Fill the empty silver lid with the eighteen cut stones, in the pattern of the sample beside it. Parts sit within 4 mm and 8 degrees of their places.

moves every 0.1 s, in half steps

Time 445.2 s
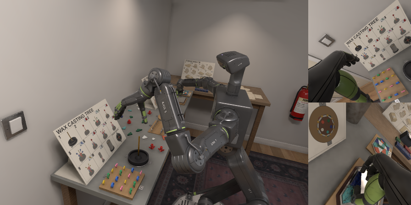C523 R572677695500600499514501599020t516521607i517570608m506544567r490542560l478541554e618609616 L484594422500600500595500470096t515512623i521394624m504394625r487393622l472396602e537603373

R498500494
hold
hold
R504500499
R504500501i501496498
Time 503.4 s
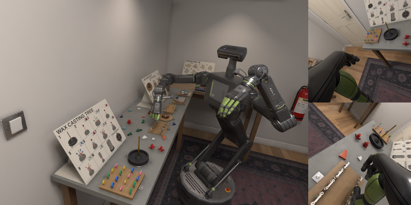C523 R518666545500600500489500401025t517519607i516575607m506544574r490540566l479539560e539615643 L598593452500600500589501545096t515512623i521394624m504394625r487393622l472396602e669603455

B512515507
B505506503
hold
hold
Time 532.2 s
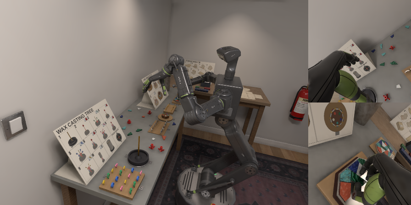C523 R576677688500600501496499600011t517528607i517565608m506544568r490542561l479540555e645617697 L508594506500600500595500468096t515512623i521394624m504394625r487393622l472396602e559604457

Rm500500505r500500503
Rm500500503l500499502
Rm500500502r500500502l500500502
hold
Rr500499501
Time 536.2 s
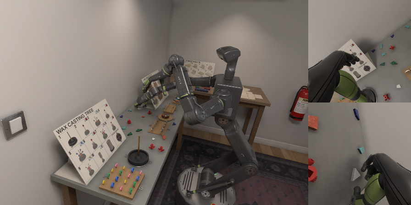C523 R482681631486588545405500470024t516519607i516574608m506543574r490540566l478539560e578620650 L508594506500600500595500468096t515512623i521394624m504394625r487393622l472396602e559604457

R502500501
hold
hold
R501502498
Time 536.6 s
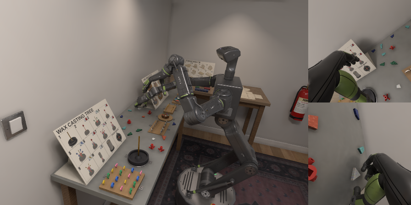C523 R482681631486588545405500470024t516519607i516574608m506543574r490540566l478539560e578620650 L508594506500600500595500468096t515512623i521394624m504394625r487393622l472396602e559604457

R498506494501502502500
R498508492501504502500
R498506492500504500500
R498506492
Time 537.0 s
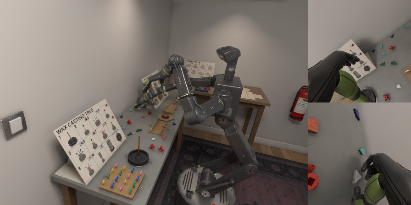C523 R481682629487588545404500472024t516519607i516574608m506543574r490540566l478539560e577621647 L508594506500600500595500468096t515512623i521394624m504394625r487393622l472396602e559604457

R501510496
R502512501
R502512501
R502512501
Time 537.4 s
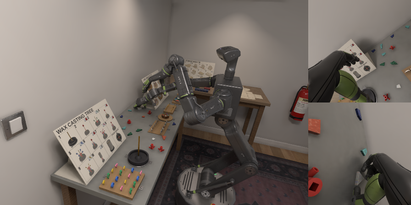C523 R480684629487588545404500472024t516519607i516574608m506543574r490540566l478539560e577622646 L508594506500600500595500468096t515512623i521394624m504394625r487393622l472396602e559604457

R502512501
R502512501
R504500501
Rt501500500
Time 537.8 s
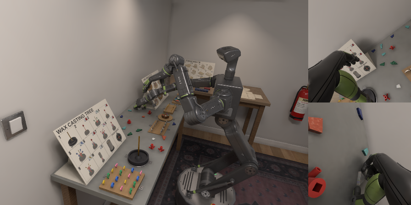C523 R481685628487588545404500472024t516519607i516574608m506543574r490540566l478539560e577623645 L508594506500600500595500468096t515512623i521394624m504394625r487393622l472396602e559604457

hold
hold
hold
hold
R501498502500502500500
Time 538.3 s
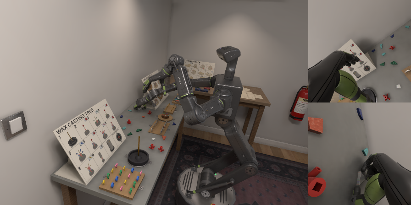C523 R481685629487588545404500472024t517519607i516574608m506543574r490540566l478539560e577622646 L508594506500600500595500468096t515512623i521394624m504394625r487393622l472396602e559604457

Rt500504500i500495500
R502498499500502500500
Rt500504500i501495500
Ri501495500
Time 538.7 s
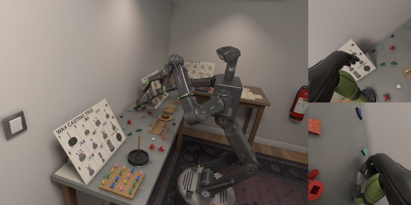C523 R480684629488588545404500474018t517523607i517569608m506543574r490540566l478539560e577622645 L508594506500600500595500468096t515512623i521394624m504394625r487393622l472396602e559604457

R502500501t501503500i501495500
Rt500499500i500497500
Rt500501499i500498499r500500499l501500499
Rt500503498i500498498m500500497r500500497l501500497
hold
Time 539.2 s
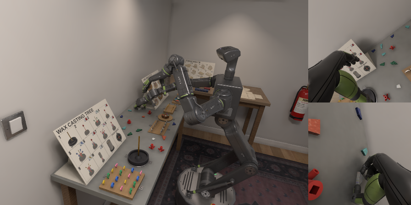C523 R480684629488588545404500474016t517523606i517567608m506543573r490540565l479539558e577622645 L508594506500600500595500468096t515512623i521394624m504394625r487393622l472396602e559604457

Rt500504499i501496499m500500497r500500497l500500497
Ri501495499m500500497r500500497
Rm500500497r500500497l500500498
Rm500500497r500501498l500501498
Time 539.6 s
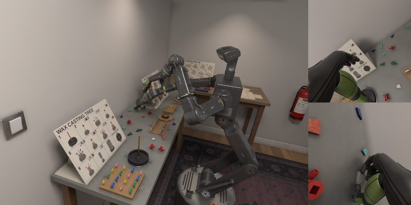C523 R480684629488588545404500474016t517524607i517567608m506543569r490540561l479540555e577622645 L508594506500600500595500468096t515512623i521394624m504394625r487393622l472396602e559604457

R502498501t500504498i501494498m500500497r500501498
R504484501t500506497i501491496l500501498
R510466497501502502500t500507497m500501497r500501498l500501498
R532456487501508502500l500501498
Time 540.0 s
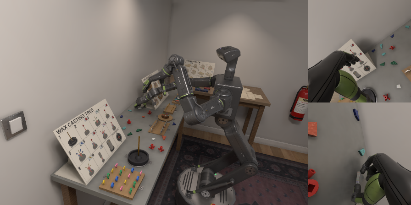C523 R481680628488588546403500474016t517524607i517567608m506544565r490541559l478541553e577620647 L508594506500600500595500468096t515512623i521394624m504394625r487393622l472396602e559604457

R558452477500514500500m500501498r500501498
R583452472502522499500m500501498
R600458473504530499500e508470527
R607466482504536499500r499501499l500500499e506474519
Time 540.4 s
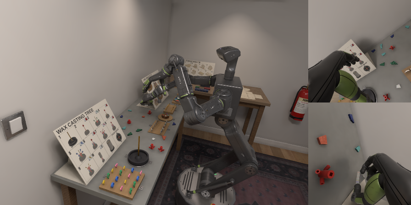C523 R498670623494588548401499490017t517524607i517567608m506545563r490542557l478542552e580615655 L508594506500600500595500468096t515512623i521394624m504394625r487393622l472396602e559604457

R609474496504542499500e507482517
R609484516503550497500e509490518
R609492537503556497500
R602500556503558497500e516496527
